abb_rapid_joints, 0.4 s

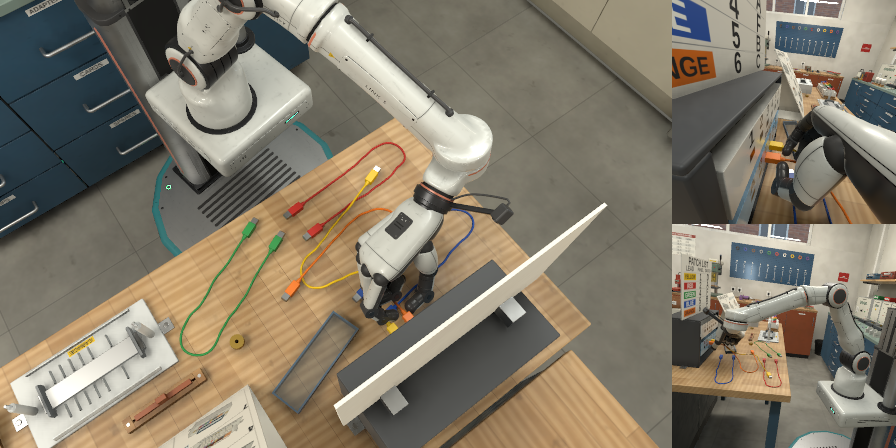R joints -9 28 86 -86 91 119, 730 -123 64, 43 -33 -84, -32 -93 21, 3, tips 24 49 155, 25 85 156, 9 61 105, -14 57 94, -31 56 85. Torso joints 372. Base. Camera 839 -335 955, -31 26 -91, 71 70 -4
MoveAbsJ [-8.7,27.8,86.0,-86.4,90.6,119.4], vmax, fine, tool0;
g_MoveTo 2.6;
Set_thumb [24.4,49.1,154.7];
Set_index [25.3,84.6,156.5];
Set_middle [8.5,61.3,105.3];
Set_ring [-14.2,57.3,94.0];
Set_little [-30.5,55.6,85.0];
Set_torso [371.6];
Set_base [0.0,0.0,0.0];

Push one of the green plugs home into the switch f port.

MoveAbsJ [-9.1,24.0,88.7,-86.8,91.4,117.3], vmax, fine, tool0;
g_MoveTo 4.6;
Set_thumb [24.5,47.2,154.7];
Set_index [25.2,86.8,156.6];
Set_middle [8.4,61.5,105.6];
Set_ring [-14.2,57.4,94.2];
Set_little [-30.2,55.6,85.0];
Set_base [0.2,0.0,0.0];
